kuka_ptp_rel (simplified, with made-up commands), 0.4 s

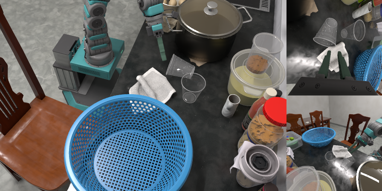R joints 52 1 -11 15 21 27 116, 494 -291 906, 40 -40 -83, 28 -80 52, 22. Torso joints 199. Camera 633 -1111 1778, -15 56 -81, 96 29 2

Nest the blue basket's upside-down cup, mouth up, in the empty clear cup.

PTP_REL {A1 -0.37, A2 0.32, A3 -0.32, A4 0.26, A5 0.20, A6 -0.67, A7 0.22}
